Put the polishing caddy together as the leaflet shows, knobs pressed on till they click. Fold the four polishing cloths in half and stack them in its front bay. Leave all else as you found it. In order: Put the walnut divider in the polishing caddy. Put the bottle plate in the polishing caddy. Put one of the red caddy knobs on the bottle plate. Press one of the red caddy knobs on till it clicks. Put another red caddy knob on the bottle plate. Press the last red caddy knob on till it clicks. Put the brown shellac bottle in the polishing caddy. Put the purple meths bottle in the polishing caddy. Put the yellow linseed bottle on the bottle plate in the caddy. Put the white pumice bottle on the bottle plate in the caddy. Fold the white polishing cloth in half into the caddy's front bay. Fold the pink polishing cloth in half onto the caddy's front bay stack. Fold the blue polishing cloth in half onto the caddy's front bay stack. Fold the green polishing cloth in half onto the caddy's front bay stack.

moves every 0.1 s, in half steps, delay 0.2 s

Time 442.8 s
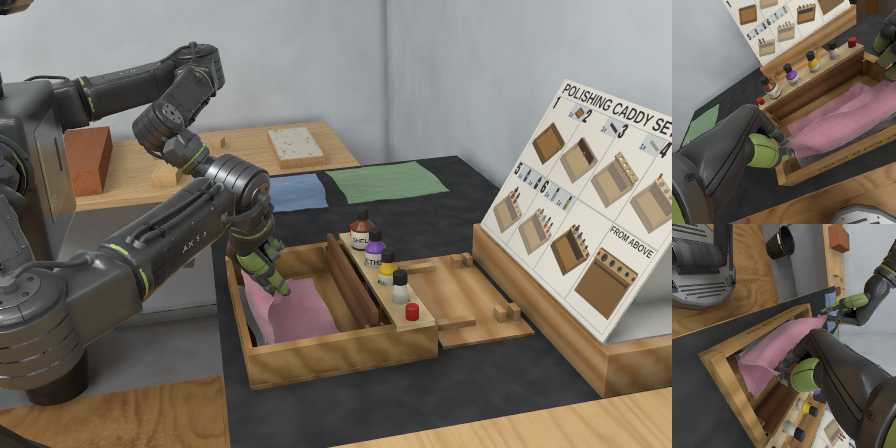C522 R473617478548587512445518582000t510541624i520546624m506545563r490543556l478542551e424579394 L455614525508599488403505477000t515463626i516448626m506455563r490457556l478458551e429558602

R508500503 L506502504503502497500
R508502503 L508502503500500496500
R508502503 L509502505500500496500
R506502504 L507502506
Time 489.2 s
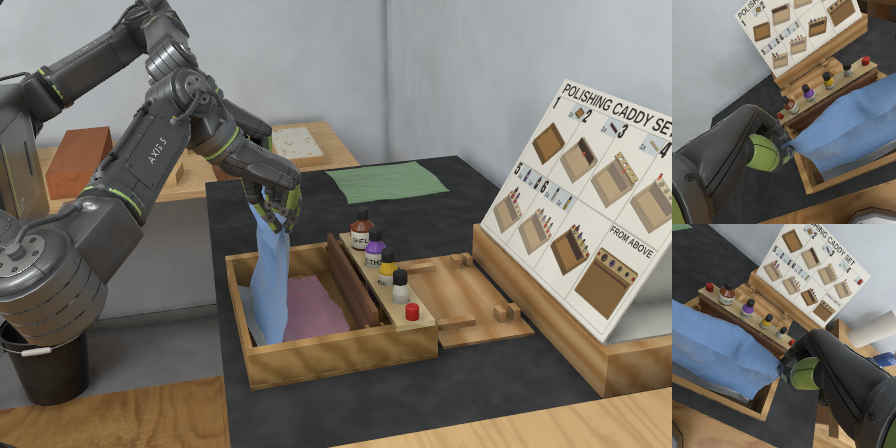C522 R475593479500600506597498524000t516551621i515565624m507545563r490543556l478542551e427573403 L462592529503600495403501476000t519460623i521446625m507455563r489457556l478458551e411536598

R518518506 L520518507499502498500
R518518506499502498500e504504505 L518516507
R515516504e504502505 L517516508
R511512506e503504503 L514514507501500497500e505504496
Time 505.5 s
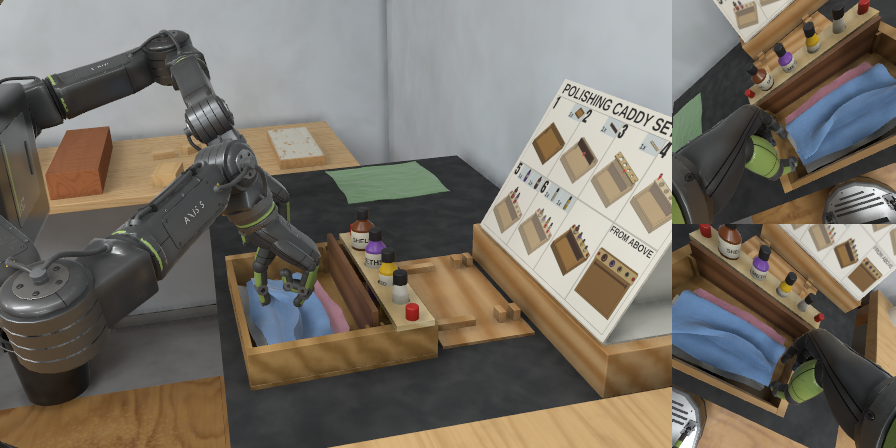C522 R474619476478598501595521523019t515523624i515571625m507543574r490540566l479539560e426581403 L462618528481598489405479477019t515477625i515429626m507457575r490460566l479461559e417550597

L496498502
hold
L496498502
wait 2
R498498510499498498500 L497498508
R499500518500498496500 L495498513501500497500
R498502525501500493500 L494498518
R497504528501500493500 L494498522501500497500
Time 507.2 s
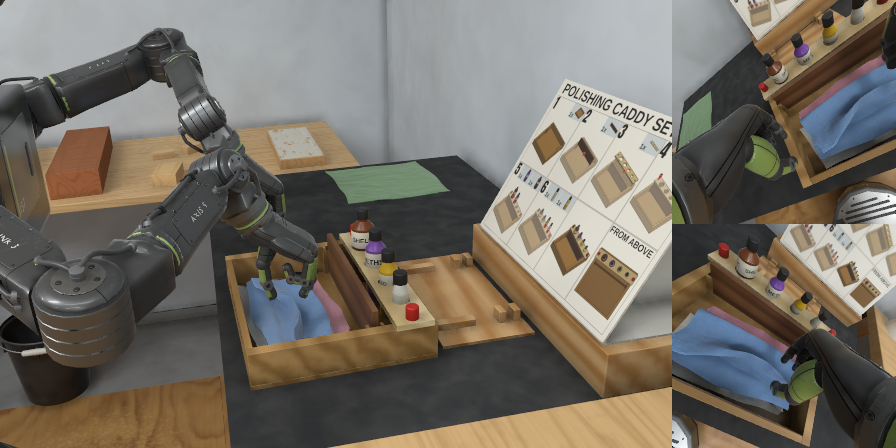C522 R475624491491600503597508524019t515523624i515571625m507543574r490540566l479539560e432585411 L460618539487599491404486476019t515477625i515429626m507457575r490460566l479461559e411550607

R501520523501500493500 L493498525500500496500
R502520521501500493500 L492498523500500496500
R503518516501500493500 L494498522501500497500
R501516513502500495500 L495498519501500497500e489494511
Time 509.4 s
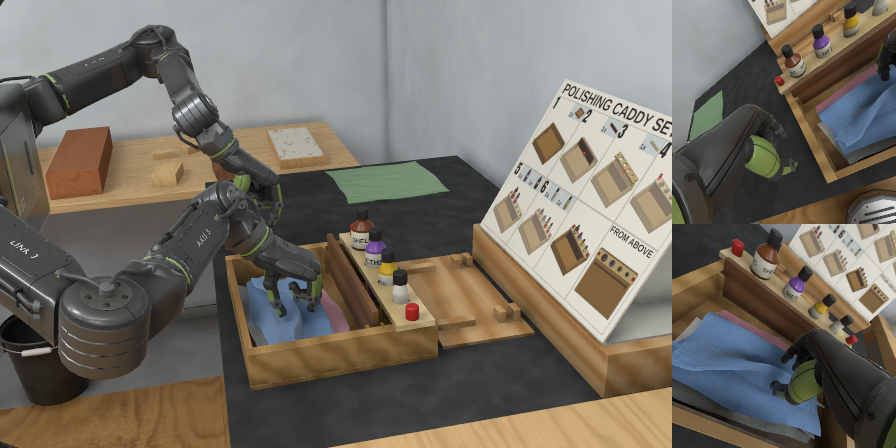C522 R477636499499600506597499525019t515523624i515571625m507543574r490540566l479539560e433593415 L458618548493599492404491475019t515477625i515429626m507457575r490460566l479461559e406550614

R498506501
hold
hold
hold
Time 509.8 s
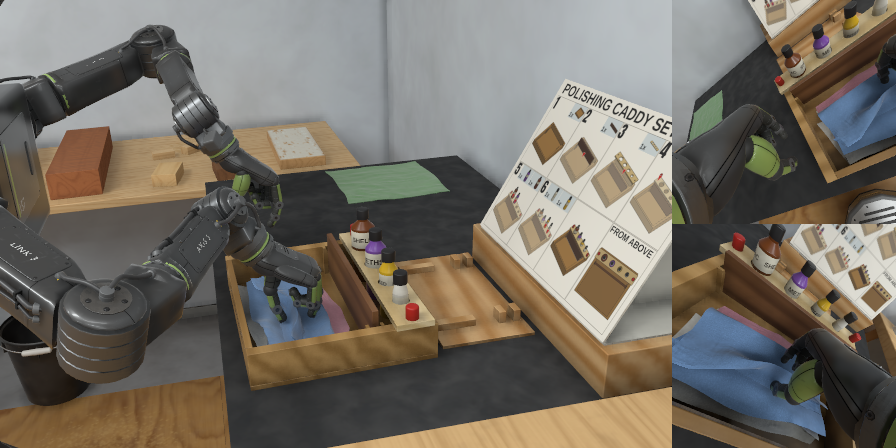C522 R477638499499600506597499525019t515523624i515571625m507543574r490540566l479539560e432594415 L458618548493599492404491475019t515477625i515429626m507457575r490460566l479461559e406550614

hold
R498498501
R498500501
hold
R498500501
R498500501t500501500
hold
R498500501
hold
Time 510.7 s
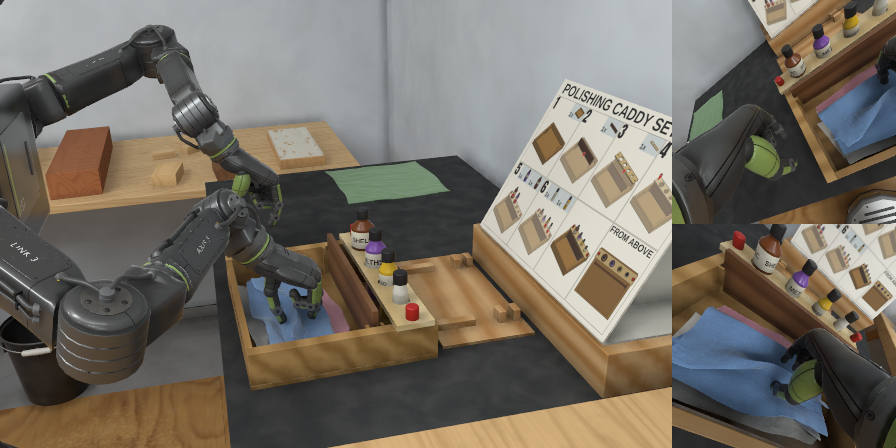C522 R477639499499600506597499525018t515524624i515571625m507543574r490540566l479539560e432594415 L458618548493599492404491475019t515477625i515429626m507457575r490460566l479461559e406550614

hold
Rt499493501i500507500
R496500500499502498500t499481501i500518500
R493500499t500479500i501517500
R490500498t500481499
R490500498t500487498i500505499
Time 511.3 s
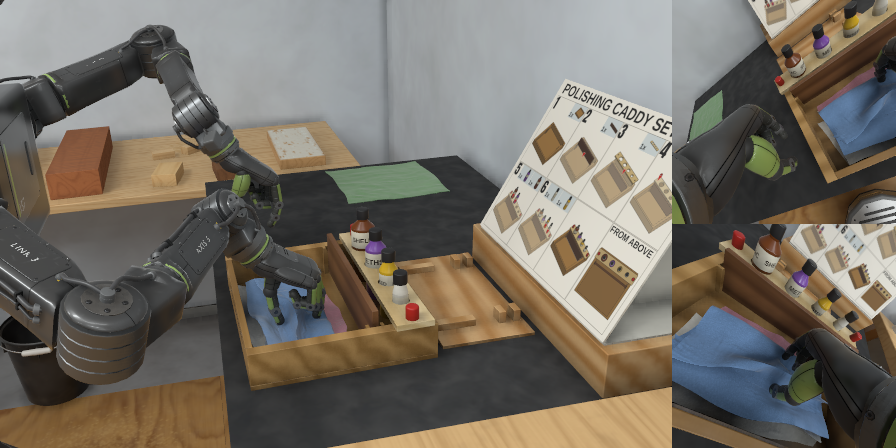C522 R477638499500600506597499524038t515511625i515585626m507543574r490540566l479539560e432594415 L458618548493599492404491475019t515477625i515429626m507457575r490460566l479461559e406550614

R491498499t500498499i499499500
R493498499t501514500i500489500m500500498r500500498l500500499
R493498499t501524500i501481500m500500497r500500497l500500497
R493498499t501525498i501480498m500500497r500500497
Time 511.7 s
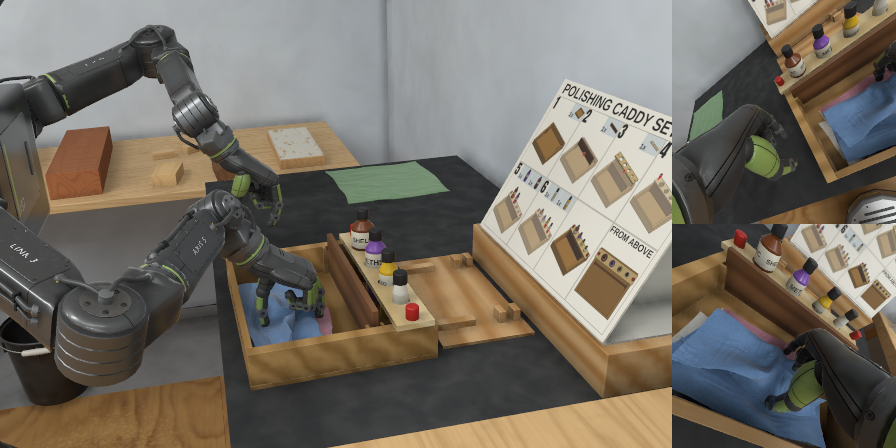C522 R475639499500600506597499524045t515505624i515585625m507543574r490540566l479539559e432594415 L458618548493599492404491475019t515477625i515429626m507457575r490460566l479461559e406550614

R493500499m500500497r500500497l501500497
R493500499t500508499i500493499m500500497r500500497l501501497
R493500499i500498500m500500497r500500497
R494498501t500499501i500501501m500500497r500500497l500500498
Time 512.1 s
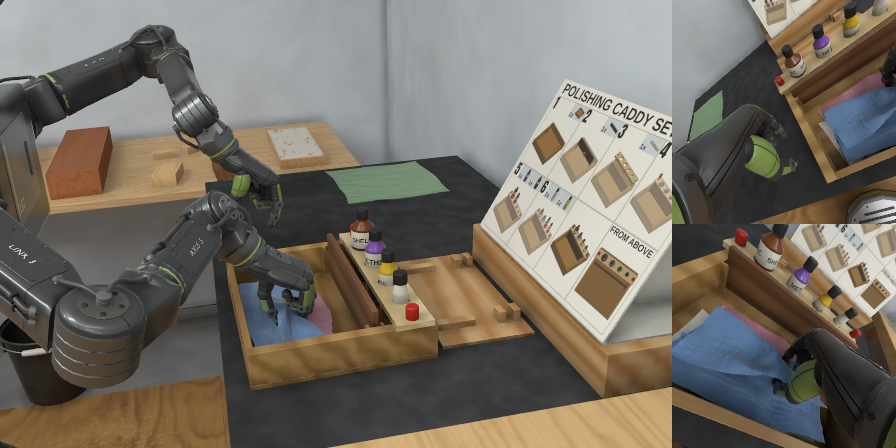C522 R474639498500600506597499524011t516529622i516566624m507543569r490540562l479539556e431594414 L458618548493599492404491475019t515477625i515429626m507457575r490460566l479461559e406550614

Rt500499501i500501501m500500497r500501498l500501498
R496500502m500501499l500501499
Ri499500500m500501501r499501501l500500501
Rm500500503r499500502l500499502
Rt499498501m500500503r500500503l500499503
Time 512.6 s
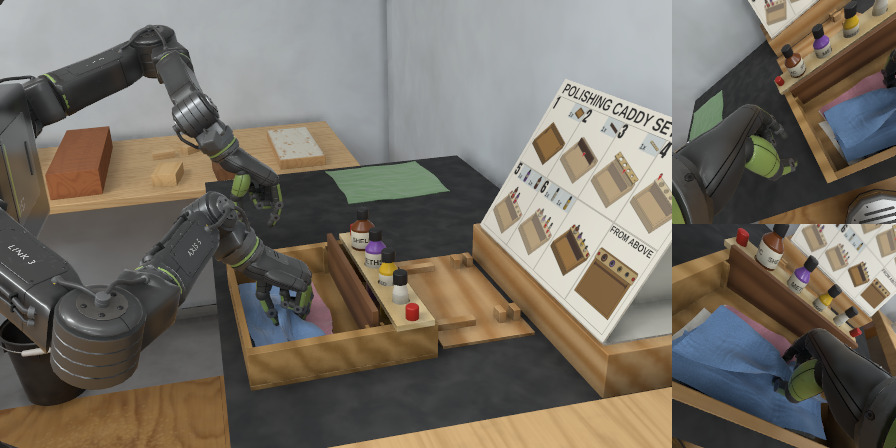C522 R473639498500600506597499524011t516530623i516566625m507544566r490541559l479540553e431595414 L458618548493599492404491475019t515477625i515429626m507457575r490460566l479461559e406550614

Rm500500503
Ri500501501r500500502
R500498500t500495501i500503501m500500502r500500502l501500501
R504498500500498500500t500491501i500506501m500500502r500500502l500500502
R505498502t500488501i500508500m499499503r500500502
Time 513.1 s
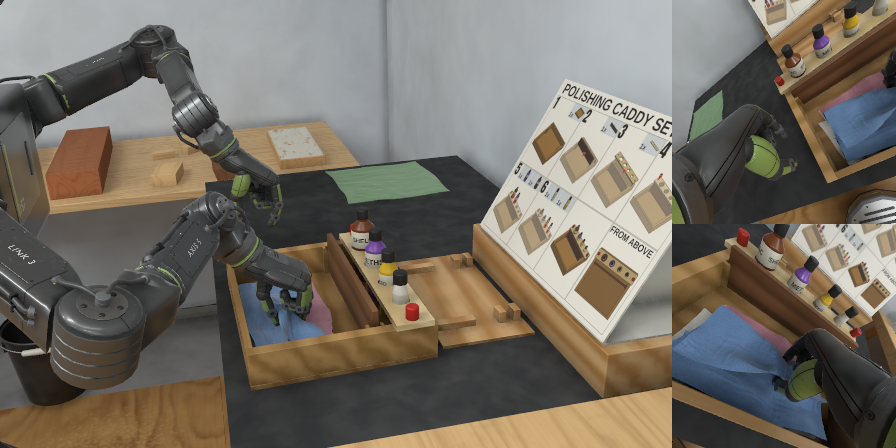C522 R474639498500600506597499524012t515529624i515568625m507544570r490541563l479539557e431595414 L458618548493599492404491475019t515477625i515429626m507457575r490460566l479461559e406550614

R503498503t500489500i500507500m499500502r500500502l500500502
R503498501t500491500m500500502
R504498500t500493500
R504498500
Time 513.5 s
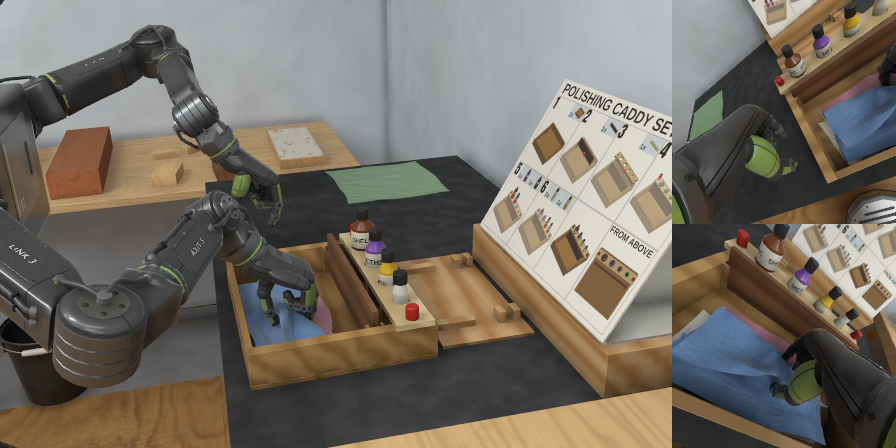C522 R475639499499600506597499525027t515518624i515576626m506543573r490541565l478539559e431594415 L458618548493599492404491475019t515477625i515429626m507457575r490460566l479461559e406550614

Rt499496500
Rt499498500
Rt499499500
R498498501t499500500
hold
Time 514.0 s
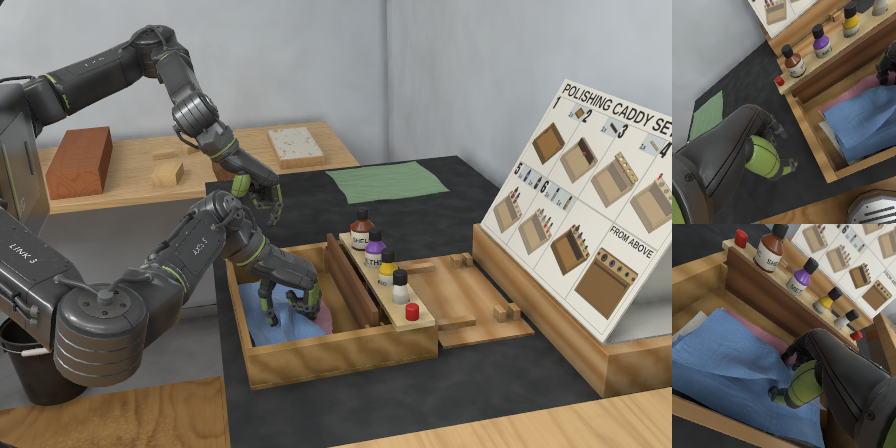C522 R476639499500600506597499525031t515514624i515577626m506543574r490541565l478539559e432594415 L458618548493599492404491475019t515477625i515429626m507457575r490460566l479461559e406550614

Rt500501500 L498498501
R498494501t500502500
R498490501
R498486501t500502500 L496498502
R498484501 L497498503501500497500
R498482501
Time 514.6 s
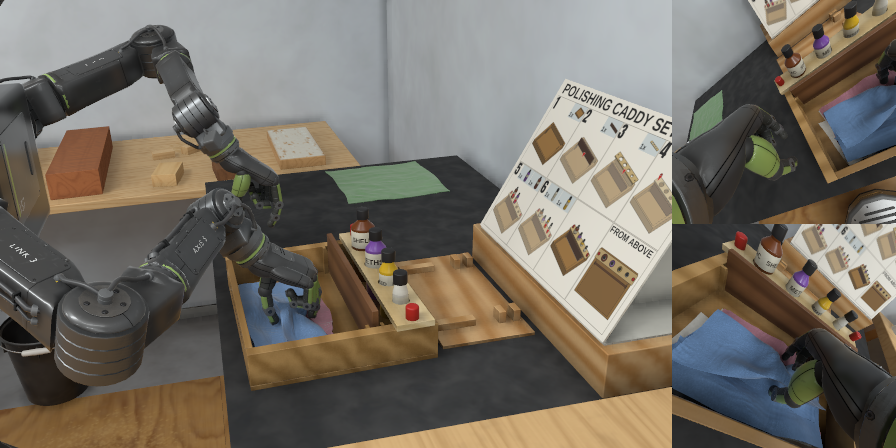C522 R476637499500600506597499525029t515516624i515577626m506543574r490541565l478539559e432594415 L458618548493599492404491475019t515477625i515429626m507457575r490460566l479461559e405550615

R500480500
R499480498 L499498498
R500478496 L501498497499500498500
R502478495 L504498494
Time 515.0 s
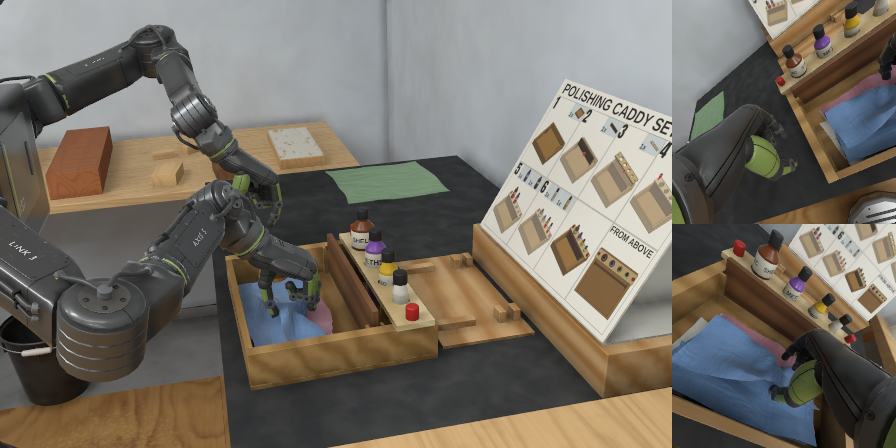C522 R476634499500600506597499525029t515516624i515577626m506543574r490541565l478539559e432592415 L458618549494600493403492475019t515477625i515429626m507457575r490460566l479461559e405550615

R501476493 L505500491501500497500
R503476488 L508500488
R504476485 L511502485501502497500
R507480482 L516502480500500496500
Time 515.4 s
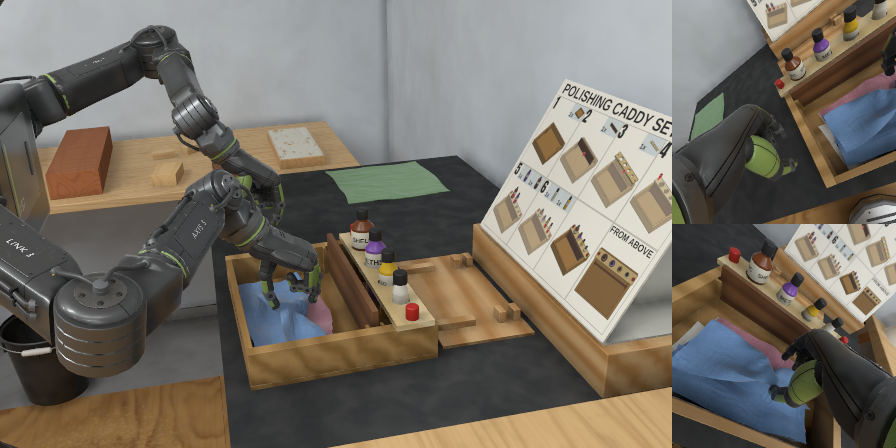C522 R477629497500600506597499525029t515516624i515577626m506543574r490541565l478539559e432590414 L460619547495600493403494475019t515477625i515429626m507457575r490460566l479461559e407550613

R508482479 L518502477500500496500
R511484476 L519504472501500497500
R512486473 L519506472501500497500
R514490472 L520506472500500496500
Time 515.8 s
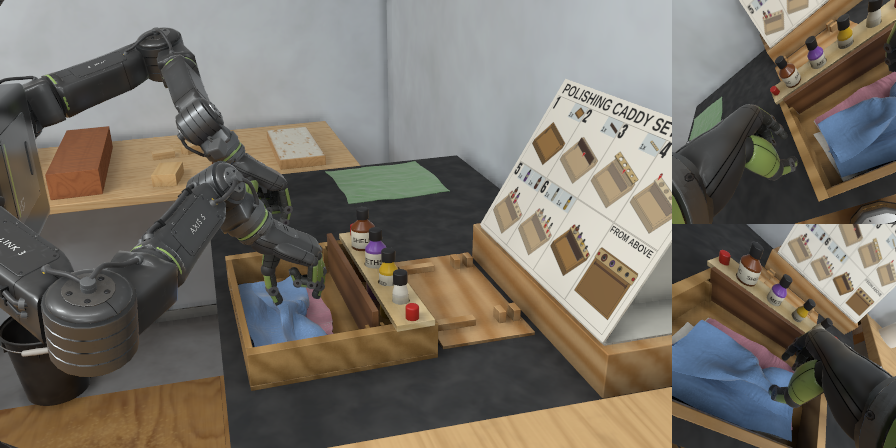C522 R479626492500600506597499525029t515516624i515577626m506543574r490541565l478539559e431588411 L464620542497600493403496476019t515477625i515429626m507457575r490460566l479461559e411551608

R514492472 L520506472500500496500
R514494472 L518508471500500496500
R512496473 L517508473
R513498475 L518508475501500497500
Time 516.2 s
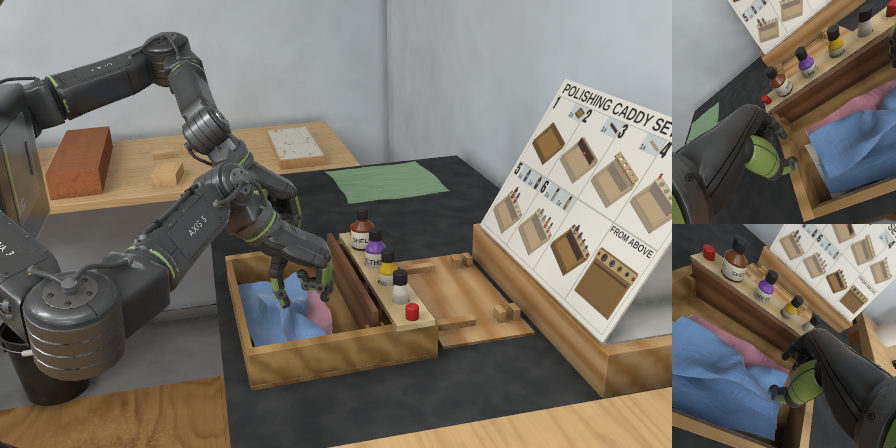C522 R483625486500600505597499525029t515516624i515577626m506543574r490541565l478539559e428587407 L469621535500600494403498476019t515477625i515429626m507457575r490460566l479461559e415552601

R510498478e493488490 L517506478501500497500
R509498481 L511506480501500497500
R507498486 L509504485
R503500492 L504500494499500498500
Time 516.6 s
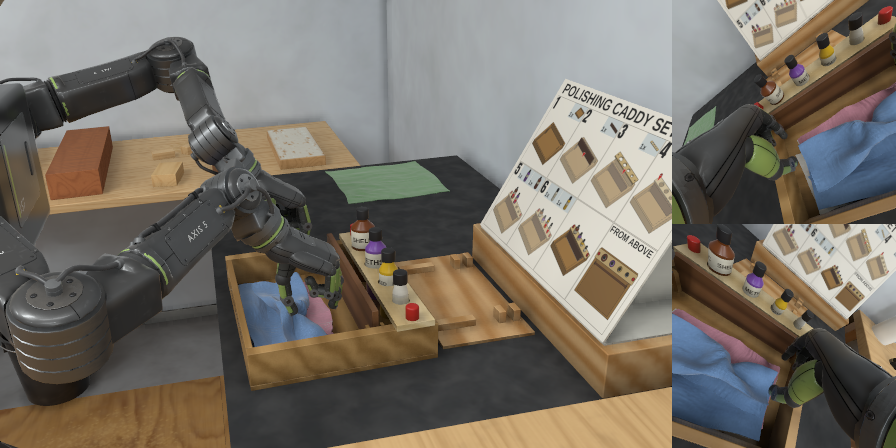C522 R486625481500600505597499525029t515516624i515577626m506543574r490541565l478539559e426585404 L473623530501600495403500476019t515477625i515429626m507457575r490460566l479461559e419554596

R499498498 L499498498
R496496502500500500500
hold
R498498501t500506500i500493500 Lt500498500i500501500
R499502503t500512500i500489500 L498502501t500493499i500506499m500500499r500500499
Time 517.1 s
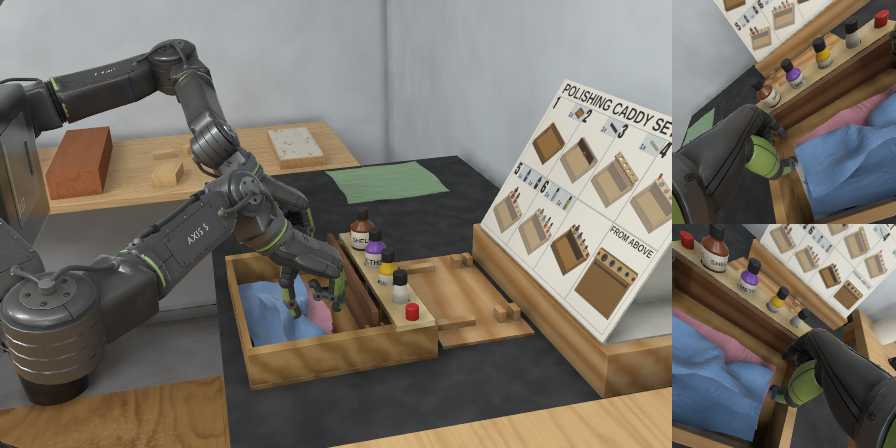C522 R486625480500600506597499525029t515516624i515577626m506543574r490541565l478539559e426585403 L474624529502600495403501476019t515477625i515429626m507457575r490460566l479461559e419555595

R501506502t500502500i500497500 L498506501t500499500i500501500m499500500r501500500
R502510504t500506499i500493498m500500499 L499510503t500492498i500508498m500500499r500500499l500500499
R501512502t500503500i500496500m500500501 L499510503t500502500i500499500m500499500r500499500l500500501
R499512503t500503500 L498512501r499500500l500500501
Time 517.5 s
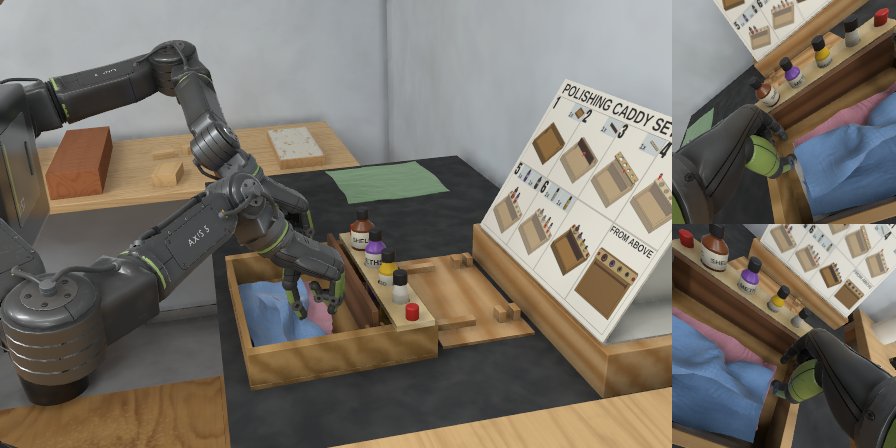C522 R487626480500600506597499525018t515523624i515569625m507543574r490541565l478539559e426585404 L474625529502600495403501476013t515472624i515433625m506457574r490460566l479461559e419555594

R501514502t500503501m500500501 L498512501m500500501
R502516504t501507499i501493498m500500499 L498514501
R502516504t500502500i500500499m499500500 L498514501r501500500
R502514504 L498514501
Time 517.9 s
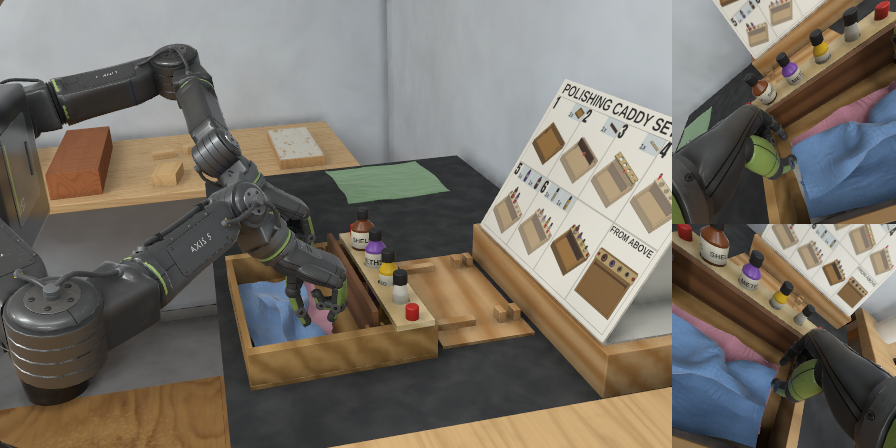C522 R487630480500600506597499525010t515529624i516564625m507543574r490541565l478539559e426587404 L474628529502600494403500476015t515475624i516432625m507456575r489460566l478461560e420557594

R502512504i499504501 L498514501
R501512502 L498512501
R501512502 L499510503
R501510502 L499508503
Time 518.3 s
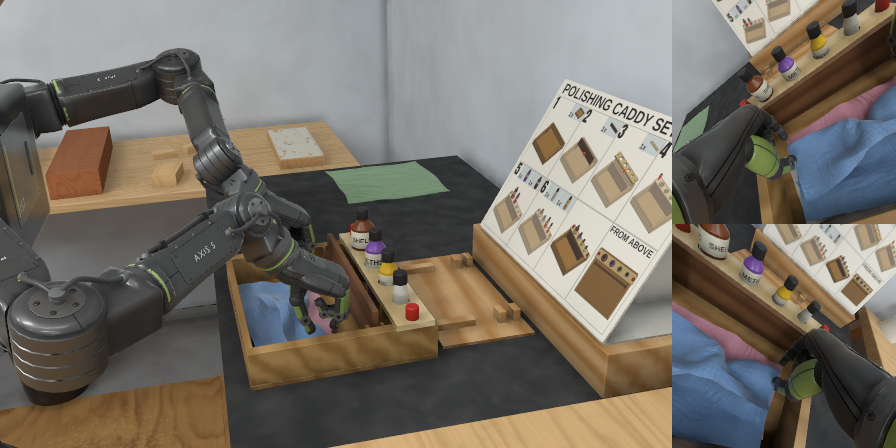C522 R488633481500600506597499525010t515529624i515565625m506543575r490541565l478539559e426588405 L474632529502600495403500475016t515475624i516432625m507457575r491460566l479461560e420559593

R499508503 L498508501
hold
L498500501
hold
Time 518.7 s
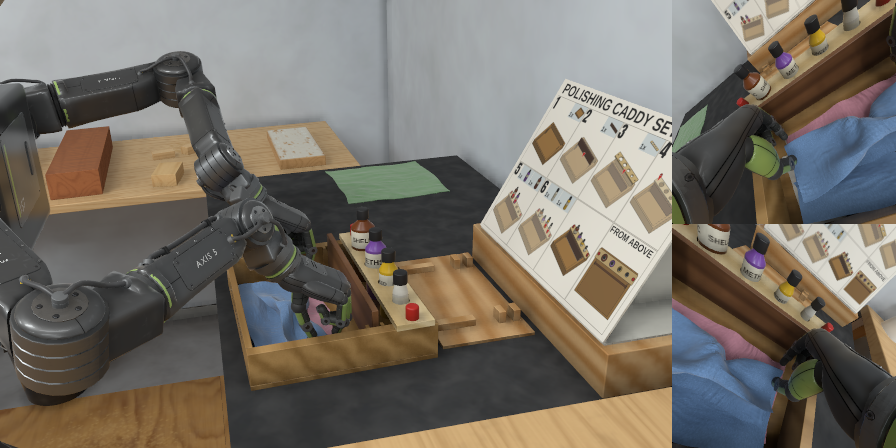C522 R488636481499600506597499525011t515529624i515565625m506543575r490541565l478539559e426589405 L474634529502600495403500476016t515475624i516432625m507457575r491460566l479461560e421560593

hold
R498500501 L497502499
R498504501 L499504498
R498506501 L499506498
R499506503 L497506499
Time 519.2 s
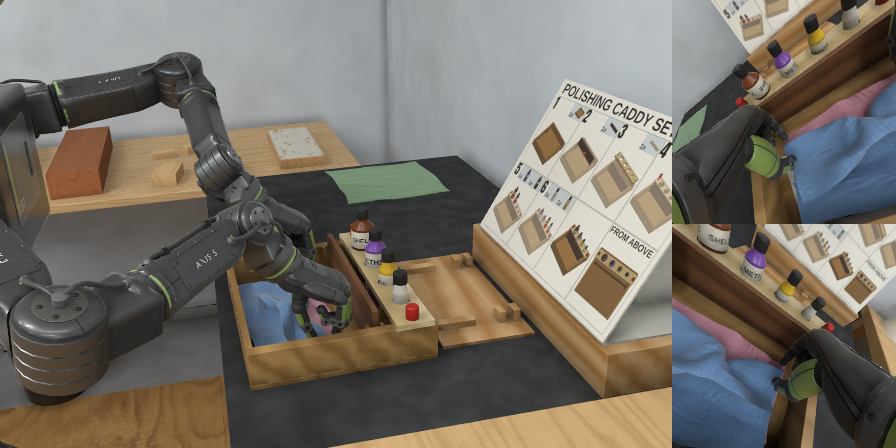C522 R488636481500600506597499525011t515529624i515565625m506543575r490541565l478539559e426589405 L474634528502600494403500476016t515475624i516432625m507457575r491460566l479461560e421561593

hold
hold
L498498501
hold
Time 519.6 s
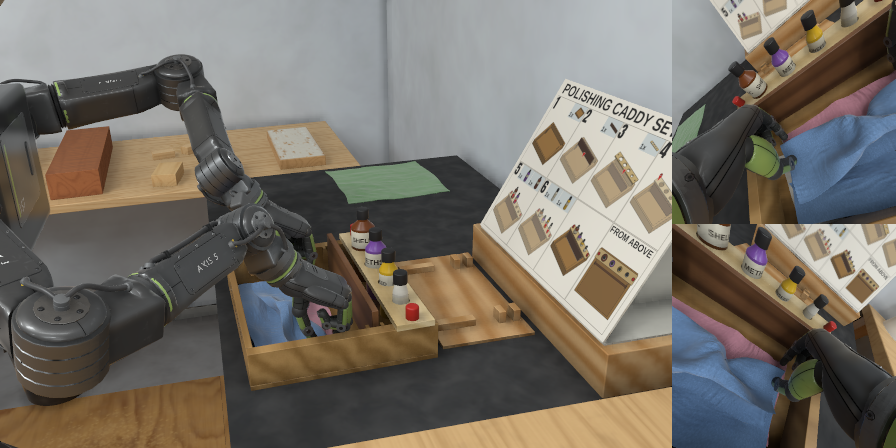C522 R489637481500600506597499525011t515529624i515565625m506543575r490541565l478539559e426590405 L474636528502600494403500475016t515475624i516432625m507457575r491460566l479461560e421562592

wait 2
Rt500505500i500495500 Lt500496500i500503500
R496498500 L496496502
Rt500505500i501495500 Lt500496500i500503500
Rt500504500i501495500 Lt500496500i500503500
Rt499504500i500495500 L498498501i500503500
Rt499504500i500495500 Lt500497500i500504500
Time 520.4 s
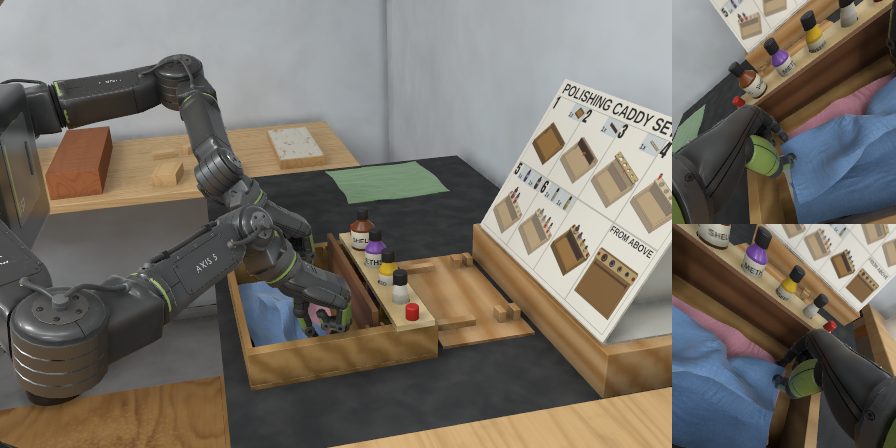C522 R488637481500600506597499525003t515534624i516560626m506543574r490541565l478539559e425590405 L474635528502600494403500476010t515471624i516435625m507457575r491460566l479461560e421562592

Rt500505500i501495500 Lt500497500i500504500
Rt500505500i501495500 Lt500497500i500504500
Rt500505500i500494499 Lt499497500i500504500
Rt500506499i500493498 Lt499497500i500504500
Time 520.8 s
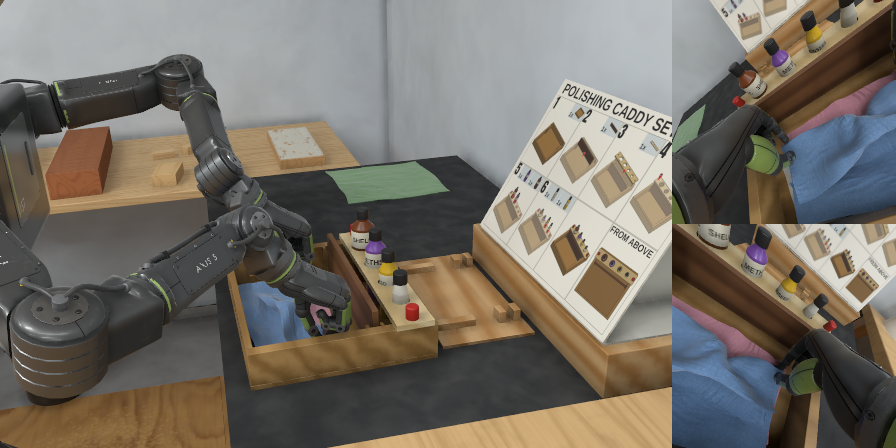C522 R488637481500600506597499525000t515539625i517555626m506543574r490541565l478539559e425590405 L474635528502600494403500475004t515467624i516439625m507457575r491460566l479461560e421562592

Rt500508499i501493498 Lt500496500i501504500
Rt501505498i501494498 Lt500496500i500504500
Rt501510497i502489497m501500498r500500499l500500499 Lt500502500i500504500
Rt502514495i503484495m501500497r500500497l501500497 Lt500503500i500504500
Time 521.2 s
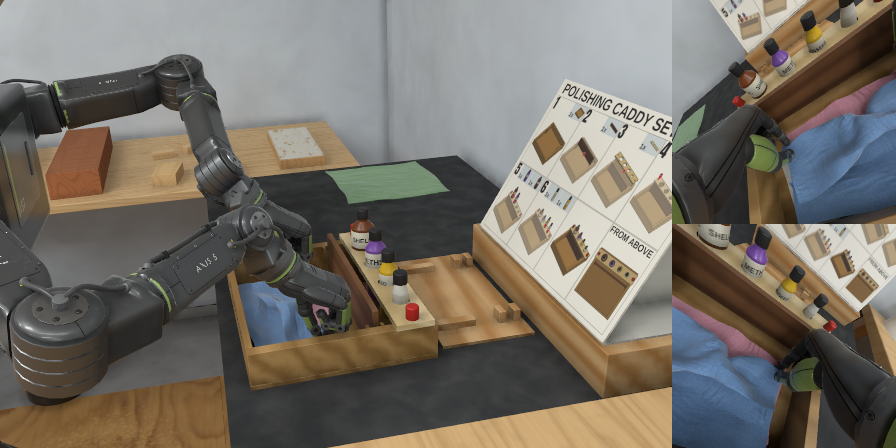C522 R488637481500600506597499525000t514540626i516555626m506543574r490541565l478539559e426590405 L474635528502600494403500476000t515463624i516444625m507457575r491460566l479461560e421562592

Rm500500497 L496498502i501505499
R496498502m500500497r500500497l501501497 Li501505499
Rm500500497r500500497 L496498502
R494498501m500500497l500500498 L496498500
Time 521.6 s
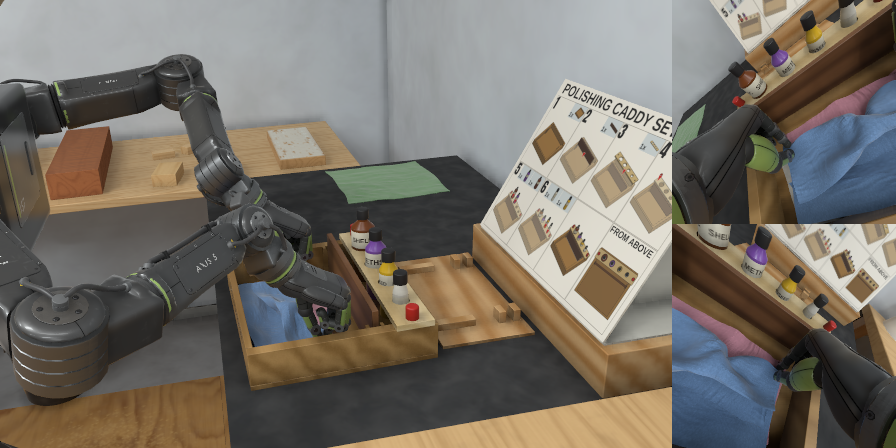C522 R488637481500600506597499525000t516539626i518552626m506543571r490541563l479539556e426590405 L474636528502600494403500476000t515465624i517449625m507457575r491460566l479461560e421562592

Rm500500497r500500497l500500498 L494498501t500499500i500499500
R496496500m500500497l500500498 Lt500494499i500503499m500500499r500500499l500500499
R496496500m500500497r500501497l500501498 L496498502t501490497i501507497m500500497r500500497l500500497
Rm500500497l500501498 Lt501490497i501509497l501500497
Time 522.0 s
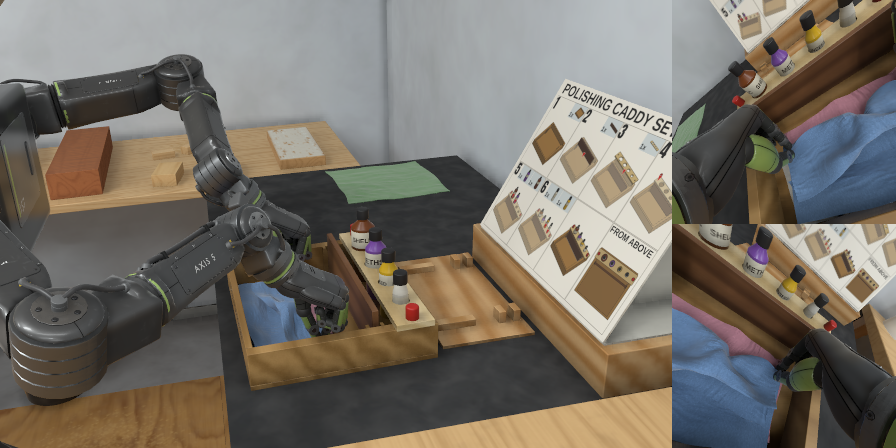C522 R488637481500600506597499525000t516539626i518552626m506543567r490541559l479540554e425590405 L473636528502600494403500476000t515465624i517451625m507457575r491460566l479461560e421562592

R496498502 L496498500t501491497m500500497r500500497
Rm500501498r499501499l500501499 Lm500500497r500500497l501499498
Lt502490497i502510496m500500497l500500498
Rm500501499r499501499 Lt502489497i502511496m500500497r499500497l500500498
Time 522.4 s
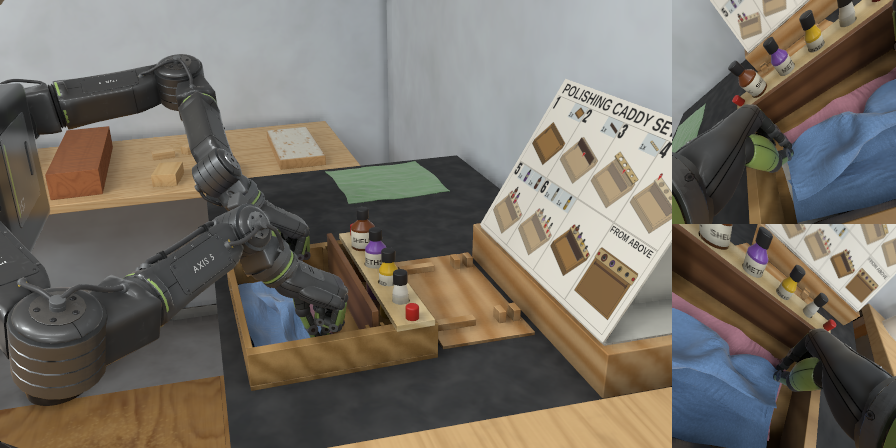C522 R487637480500600506597499525000t516539626i518552626m506543564r490542557l478541552e425590404 L473636527502600494403500476000t514462624i517452625m507457571r491460563l479460557e421562592

Rm500501499r500501499 Lm500500497r499500497l500500498
Lm500500497l500499498
Lt502488497m500500497r500499497l500499498
Lt502487496m500500497l500499498
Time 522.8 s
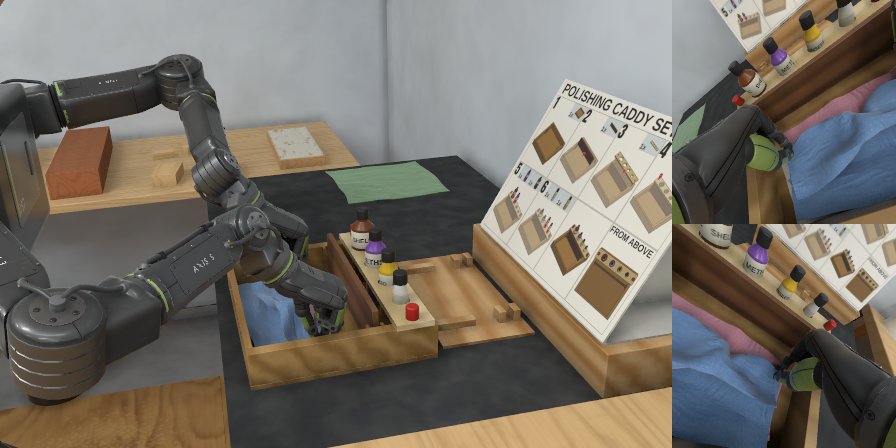C522 R487637480500600506597499525000t516539626i518552626m506545563r490543556l478542551e425590404 L473636527502600494403500476000t514463624i518453624m507456567r490460559l479460554e421562592

Lm500499498l500499498
Li502510496m500499498r500499499
Lm500499499r500498499
hold
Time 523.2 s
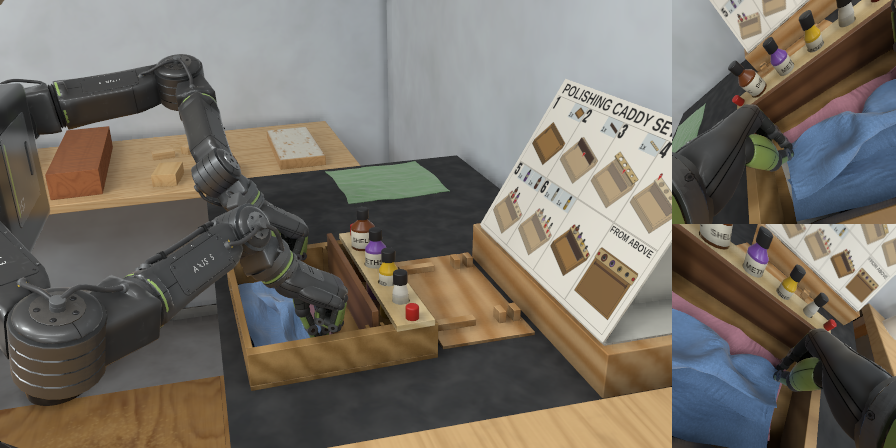C522 R487637480500600506597499525000t516539626i518552626m506545562r490543556l478542551e425590404 L473636527502600494403500476000t514462624i518453624m507456564r490459557l478459551e421562592

hold
R496494502 L496494502
R496490500 L496490502i498509496
R496486500 L494486502
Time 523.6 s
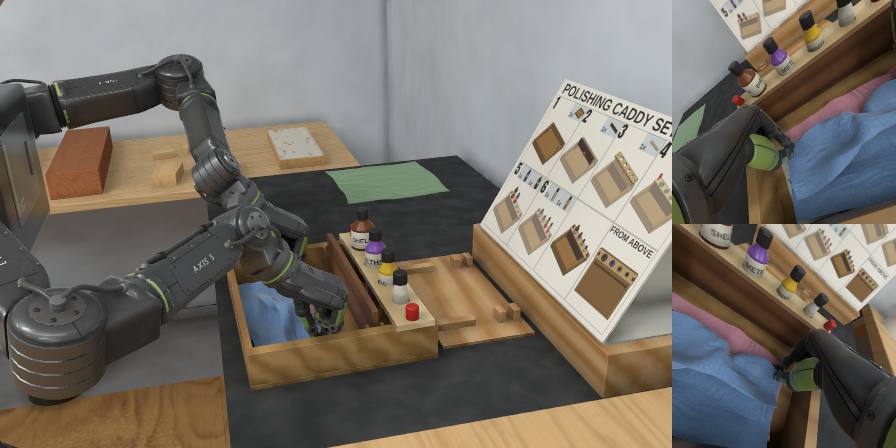C522 R487637480499600506597499525000t516539626i518552626m506545562r490543556l478542551e425590404 L473635527502600494403500476000t515462624i521454624m507455563r490457556l478458551e421561592

R494484501 L494486501
R492484501 L494486501
R494484501 L494484501
R494484501 L494484501
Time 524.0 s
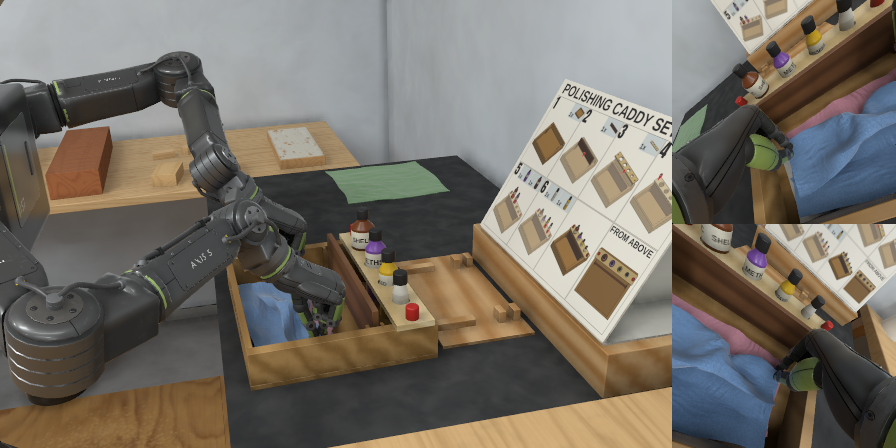C522 R486634480500600506597499525000t516539626i518552626m506545562r490543556l478542551e425589404 L472633527502600495403501476000t514462624i518453624m507455563r490457556l478458551e421560593

R493484499 L494486501t502491497i500504498
R494486501 L494486502m500500502r500500501l501500501
R496488500 L496488502t502493498i500502499
R496492502 Lt501496499i499499500m500501503r500501503l501501503
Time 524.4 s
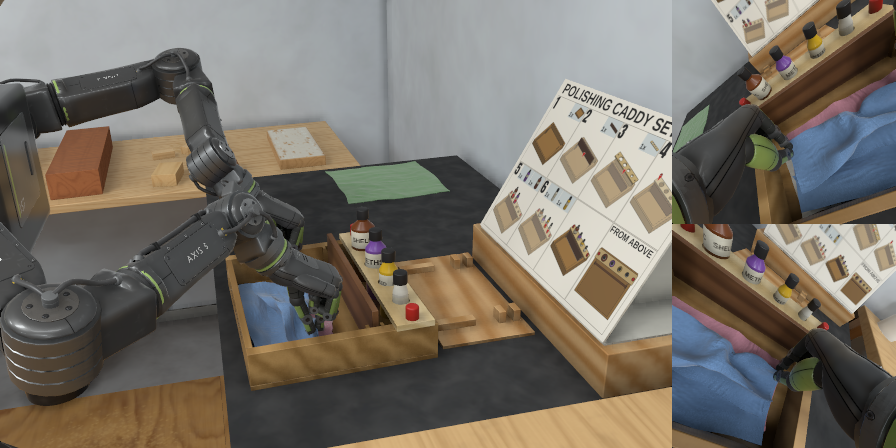C522 R485632480500600506597499525000t516539626i518552626m506545562r490543556l478542551e425588403 L471630527502600494403501476000t514462624i518453624m507455563r490457556l478458551e420558593

L496498502m500501504r500501504
L496498502i500499500m500501504r500501504l500501503
Lt501496499m500500503l500501502
Lm500500502r500501502l500501502
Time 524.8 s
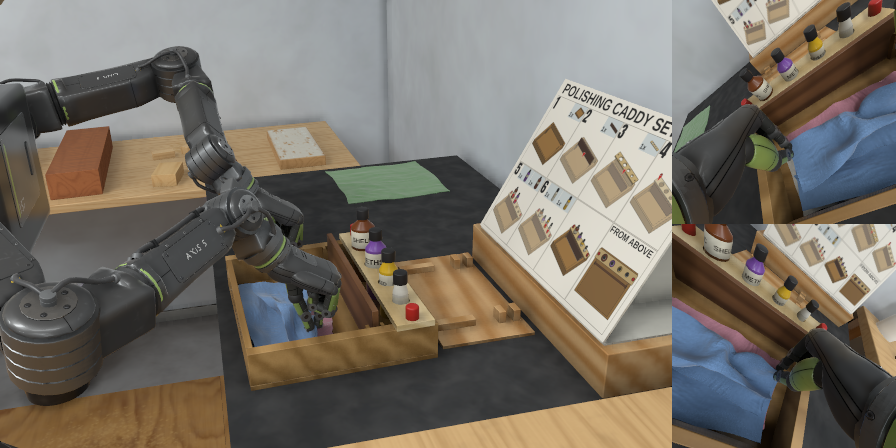C522 R485631480500600506597499525000t516539626i518552626m506545562r490543556l478542551e425587403 L471630527502600495403501476000t514463625i517452624m507456568r490459560l479459554e420558593

Li500499500
Lm500500501
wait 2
Li500498500
hold
Lt501497498
hold
Lt501496499i500499500
Lt501495499m500500499
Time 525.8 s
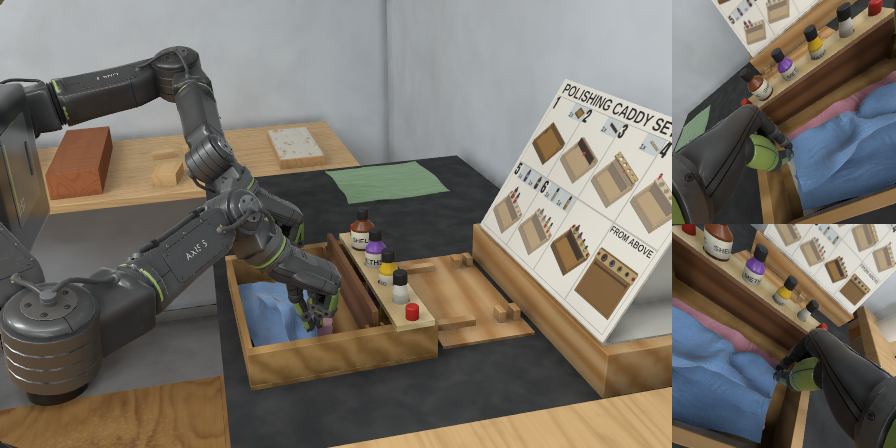C522 R485631480500600506597499525000t516539626i518552626m506545562r490543556l478542551e425588403 L471630527502600495403501476000t514463624i518452624m507456570r490460562l478460556e420558593

L500498500t501498500i500496501m499500500
L500500500499500498500t501506500i499487502m500500502r500500502l500500502
L500500500497500499500t501512500i498477503m500500504l501501502
L503500501t501512500i498480501m500500504r500500502l501501502
L504500500496500500500t500507500i498487499r500500502l500500502
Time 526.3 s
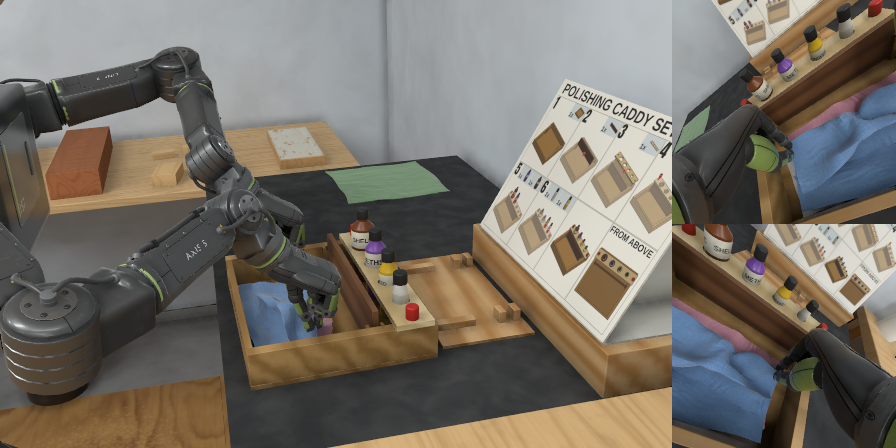C522 R485631480500600506597499525000t516539626i518552626m506545562r490543556l478542551e425588403 L471630527502600494403501476003t514468624i517444627m506456572r490460564l479461558e420558593

L504500498i499496497
L503500501497500499500
L503500501497500499500
L503500501496500500500t500499500
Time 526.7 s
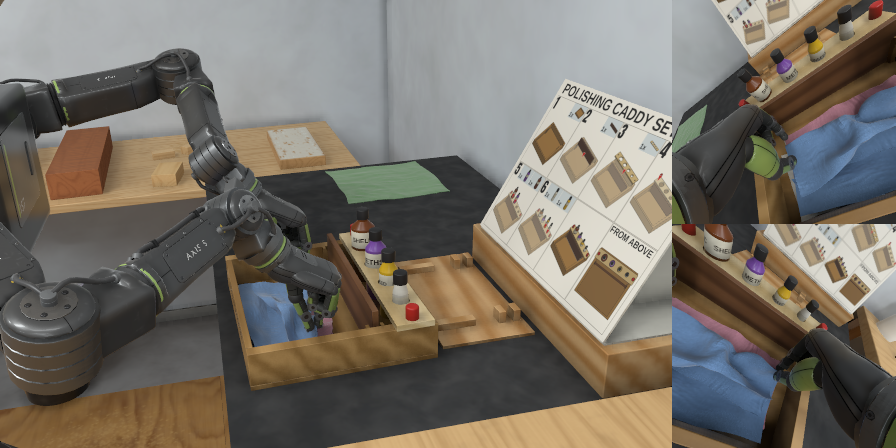C522 R485631480500600506597499525000t516539626i518552626m506545562r490543556l478542551e425588403 L473630527502600492403500476016t515475624i516432625m506456574r490460566l478461560e420559594

L504500500496500500500
L502500499497500499500
L502500499497500499500
L500502500
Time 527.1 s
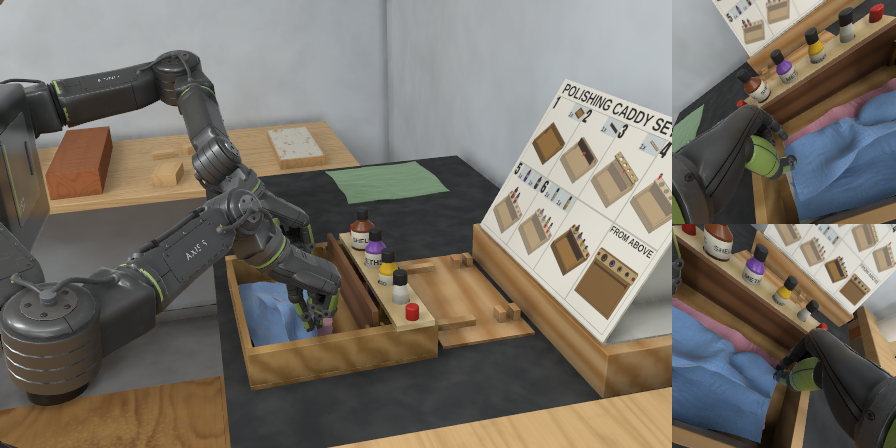C522 R485631480500600506597499525000t516539626i518552626m506545562r490543556l478542551e425588403 L474631526503599489403500475015t515474624i516432625m506456574r490460566l478461560e420560594

L498506501
L496508502
L496510502
L498510501
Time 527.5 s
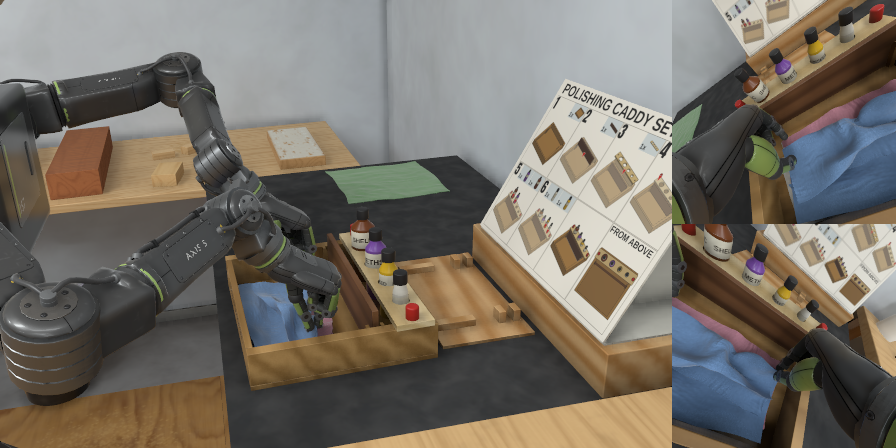C522 R485631480500600506597499525000t516539626i518552626m506545562r490543556l478542551e425588403 L474632526503599488403500476015t515474624i516432625m506456574r490460566l478461560e420561594

L498510501
L498508501
L498510501
L498510501
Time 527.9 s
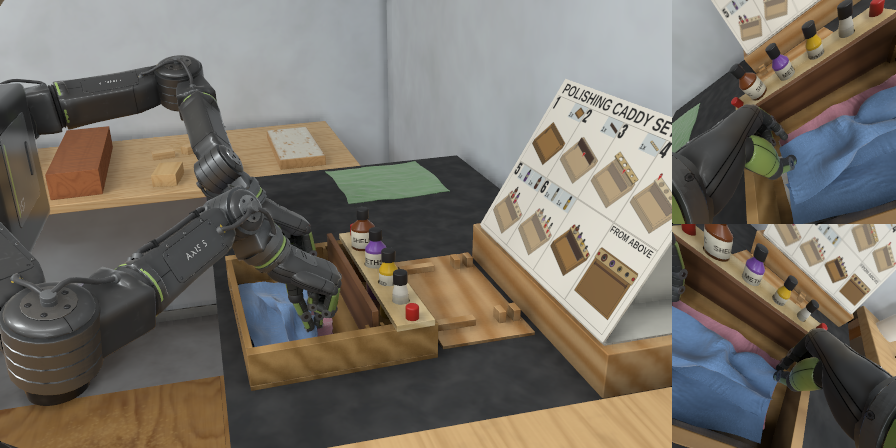C522 R485631480500600506597499525000t516539626i518552626m506545562r490543556l478542551e425588403 L474635526503599488403500476015t515474624i516432625m506456574r490460566l478461560e420563594

L496508502
L497506503
hold
hold
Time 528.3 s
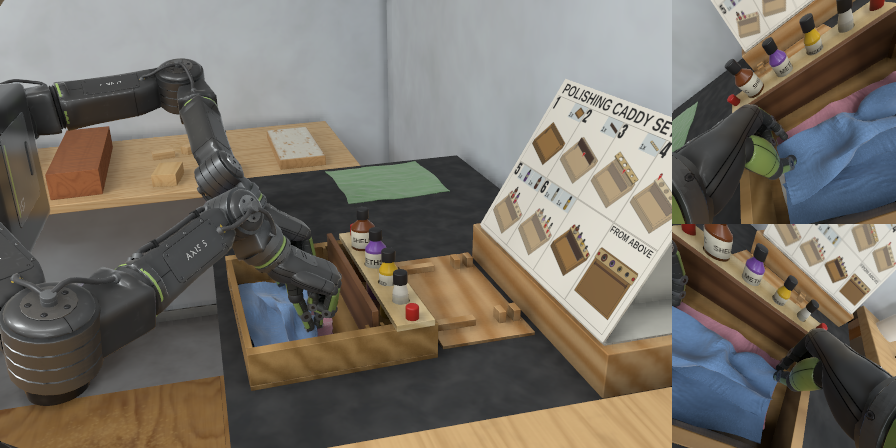C522 R485631480500600506597499525000t516539626i518552626m506545562r490543556l478542551e425588403 L474637526503599488403500476015t515474624i516432625m506456574r490460566l478461560e421564594

hold
L498498501
Lt500496500i499503500
L498498501
Lt501496500i500504500
Lt500496500i500504500
